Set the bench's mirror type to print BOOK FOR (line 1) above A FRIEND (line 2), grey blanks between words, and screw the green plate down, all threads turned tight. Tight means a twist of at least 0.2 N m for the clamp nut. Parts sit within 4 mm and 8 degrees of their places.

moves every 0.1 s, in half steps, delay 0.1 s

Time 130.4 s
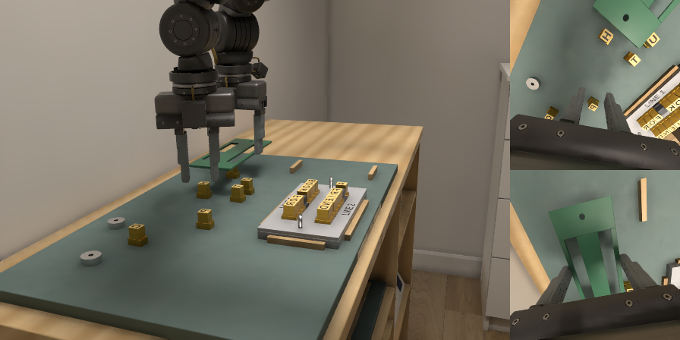C516 R494558485499600501593501464080e546467508 L472557437501600500600499509032e485466380

R571492393e494470479 L393512469500470503500
R573496394e488482471 L411512475498476501500
R570498397e485496467 L431512482498482501500
R570502397e480506457 L461508492500490503500
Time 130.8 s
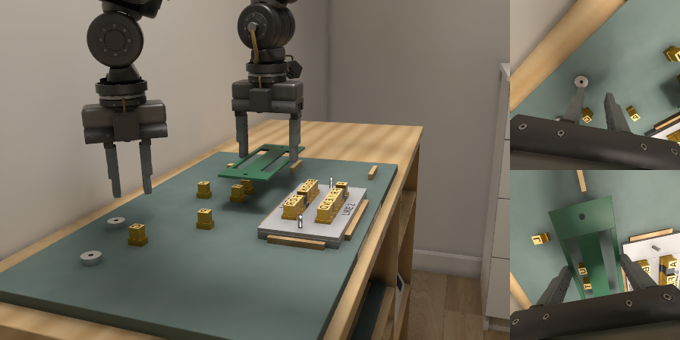C516 R507556464499600501593501463080e545463505 L453559431501600500596499527032e485470383

R568504398e478498444
R559504409e479484440 L500498500
R546506432e484490449
R525510463
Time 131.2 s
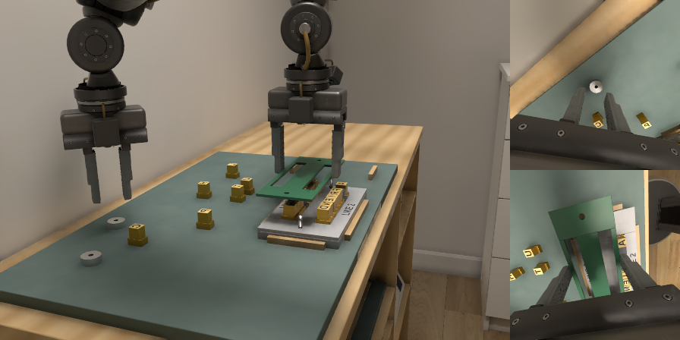C516 R522557441500600500593500464080e540461491 L447560430500600500595500532032e486472385

R509514488
R501512502
R500506503
R500502500
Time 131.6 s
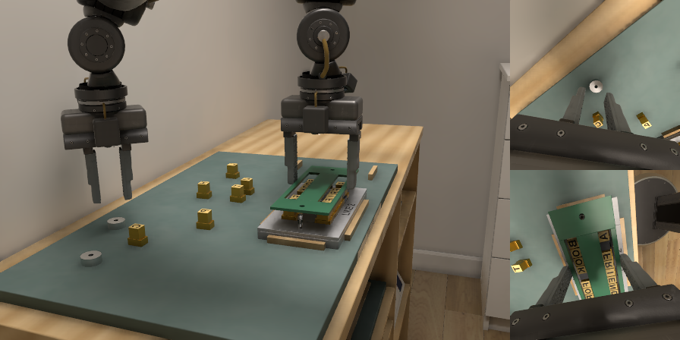C516 R524560438501600500593499464080e539463490 L447560430500600500595500532032e486472385

hold
hold
hold
L501520502
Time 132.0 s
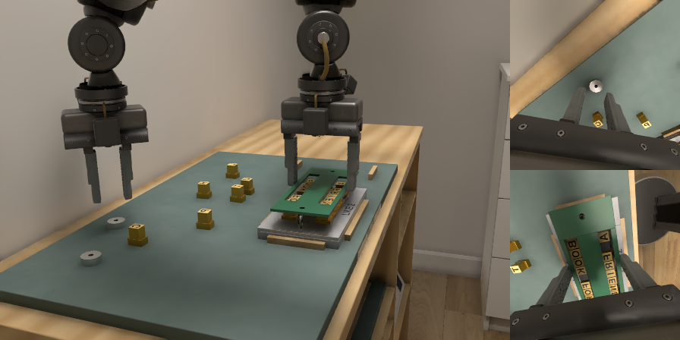C516 R524560438500600500593500464080e539464490 L448560430500600500595500532032e486472385

L502538503
R497500500501502502500 L502540503499502498500
R496502501 L500530503
R498504501 L500524500
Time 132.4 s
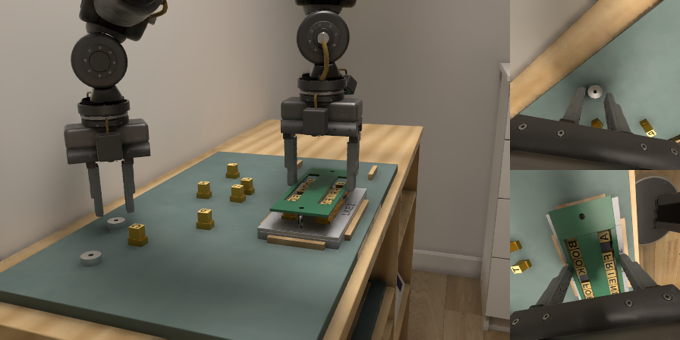C516 R524560438500600500593500463080e539464490 L448566431501600500595500531032e486476387

R500504500 L502518499
R502506499 L502510499
R502506499 L500506500501500502468
hold
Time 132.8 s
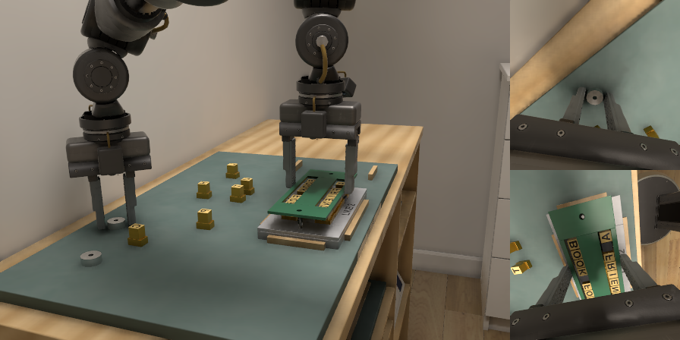C516 R523561438500600500593500463080e539464490 L448570430501600499595500531032e487479387

R500506500
hold
L500494500
L500466500
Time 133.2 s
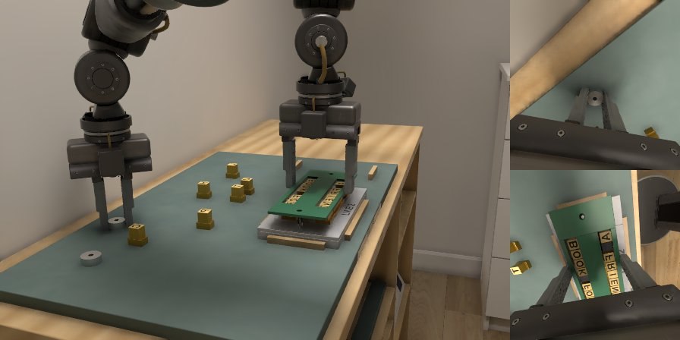C516 R523561438500600500593500463080e539464490 L448570431500600500595500531023e486479387

L503440500
L519442508500504500500
L540462520499512498500
L563478530499518498500
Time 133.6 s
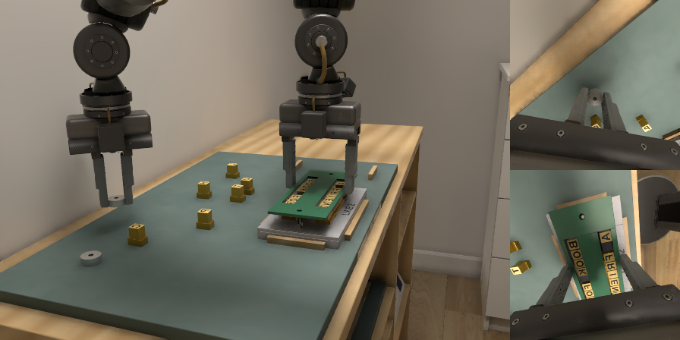C516 R523561438500600500593500463080e539464490 L450561431500600500596500530023e485472384

L579484538500522500500e503472500
L586490540500524500500e506478508
L585498538499524498500e509486516
L570506532500520497500
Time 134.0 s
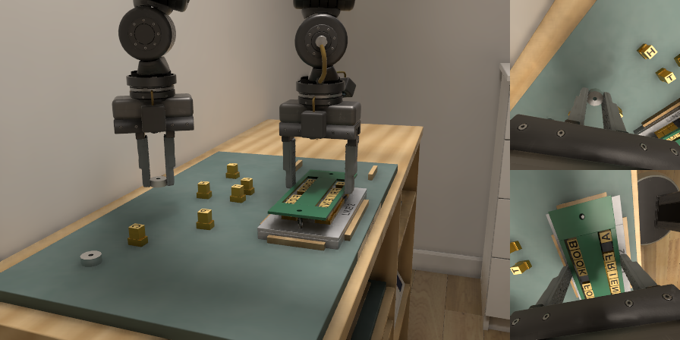C516 R523561438500600500593500463080e539464490 L468557440499600500599501512023e487466386

L551510524500514497500
L527508512500508500500
L508502504
hold
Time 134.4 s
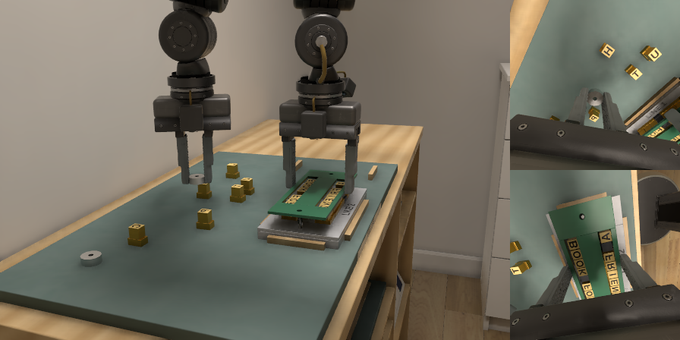C516 R523561438500600500593500463080e539464490 L477558444499600499600501503023e488467388

hold
R500500500
R500494500
R502494499
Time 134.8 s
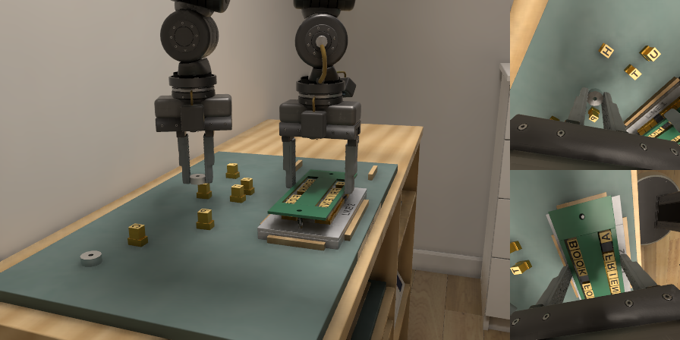C516 R523561438500600500593500463080e539464490 L477559444500600500600500503023e488467388

hold
R502500499
R500502500
R500504500
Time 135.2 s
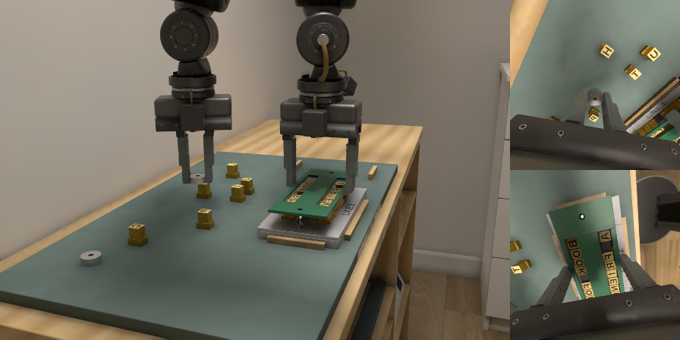C516 R523561438500600501593500463080e539464490 L477558444500600500600500503023e488467388

R500504500
R502504499
R502502499
hold
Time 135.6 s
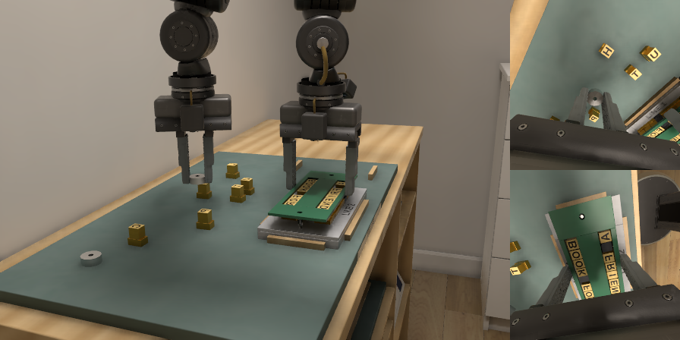C516 R523562438500600501593500463080e539465490 L477558444500600500600500503023e488467388

R500500500
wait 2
R500506500
R500512500
R502512499
R502508499
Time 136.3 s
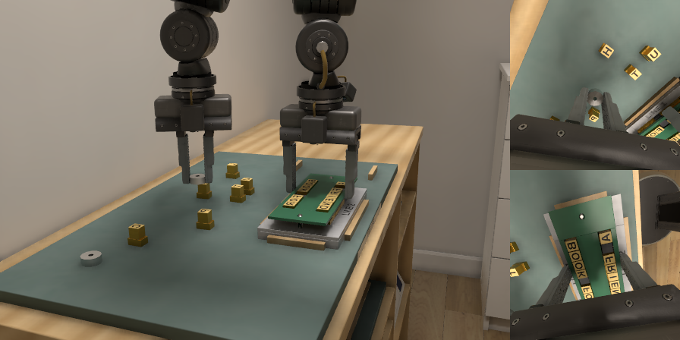C516 R523563438500600501593500463080e539466490 L477558444500600500600500503023e488467388

R500506500
R500504500
hold
R500500500500500500511
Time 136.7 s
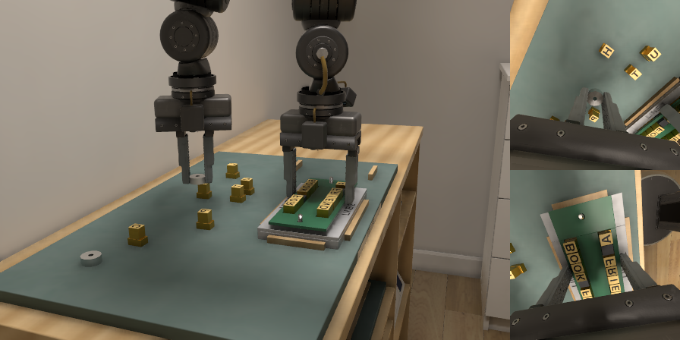C516 R523565438500600501593500463080e538468489 L477558444500600500600500503023e488467388

R500500500
hold
hold
R500496500
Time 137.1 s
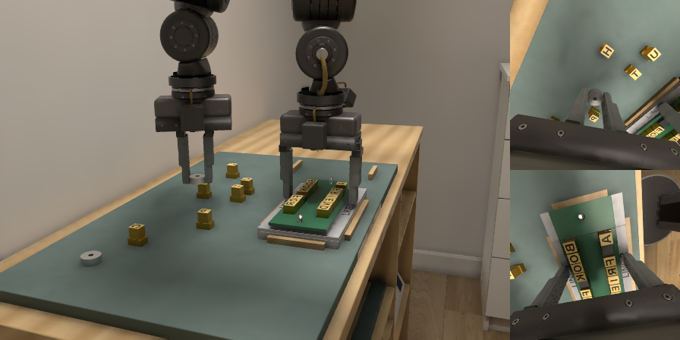C516 R523565438500600500593500463091e538468489 L477558444500600500600500503023e488467388

R500472500
R499450506
R495456529
R487476558e521470547
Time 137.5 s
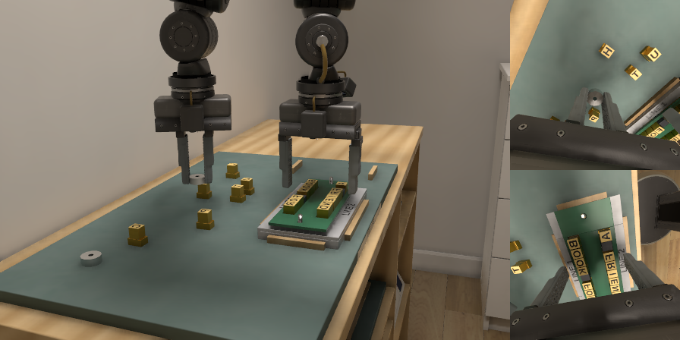C516 R523558439500600501593500463091e540462492 L477558444500600500600500503023e488467388

R475488589
R468492613 L505498504
R467496621 L528490507
R468500623 L555478513
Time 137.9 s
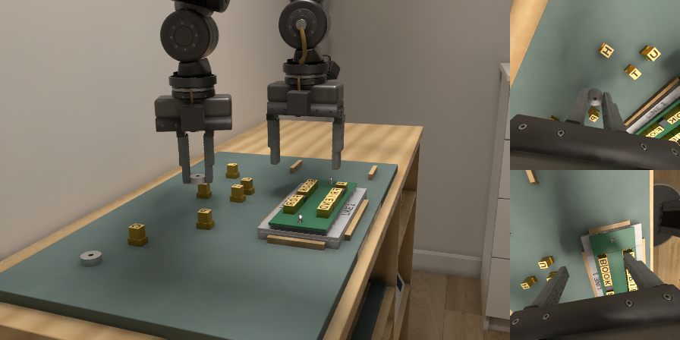C516 R518556456500600500593500463091e545459504 L478558444500600500600500503023e488467388

R468506623 L587470519e514466515
R470512619 L611470523e523462530
R475514599 L618474526499500498500e526474538
R480514573 L619478527e526482538
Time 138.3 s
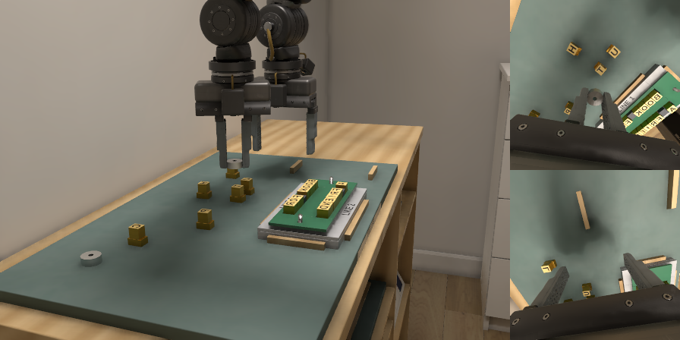C516 R511557483500600500593500463091e553460518 L495553448499600500600501503023e490461391

R488508537 L618484526500500497500e536476548
R496502511 L614490524e543476553
L597496519e538488546
R502500499 L574502514
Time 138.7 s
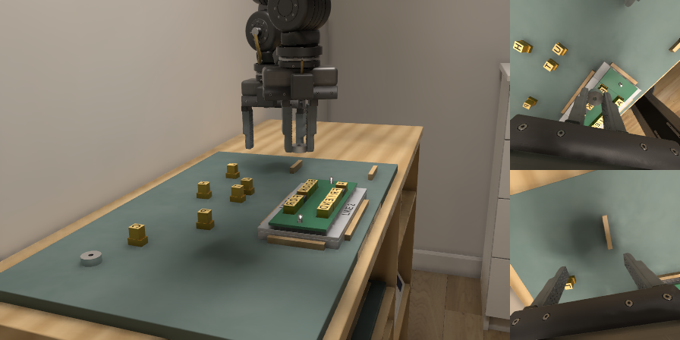C516 R508559493500600500593500463091e556461521 L520549453500600500600500503023e498456402

L537508509
L510512503
L499512498
hold
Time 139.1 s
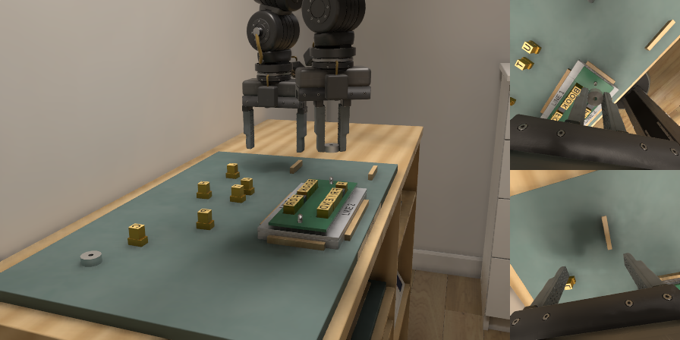C516 R509559493500600500593500463091e556461521 L530551455500600499600500503023e502458407

L500502500
hold
hold
hold
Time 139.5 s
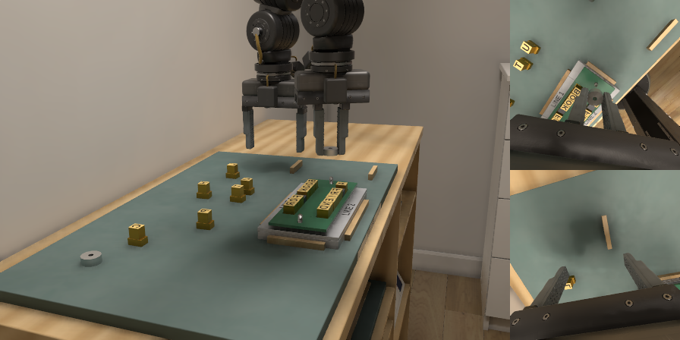C516 R509559493500600501593500463091e555461521 L530552455500600500600500503023e502458407

L503516500
L504530499501500502500
L504534499
L502530499
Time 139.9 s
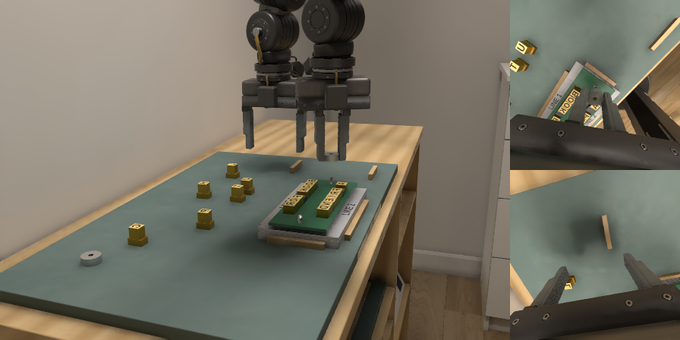C516 R509559493500600501593500463091e555461521 L531555455500600500600500503023e502460408

L500522500
L500516500
L500510500
L500508500
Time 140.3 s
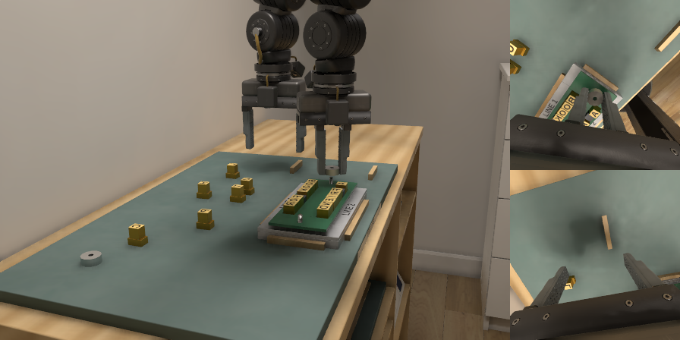C516 R509559493500600501593500463091e555461521 L531561455500600500600500503023e502465409

L500506500
L500504500
L500502500
hold
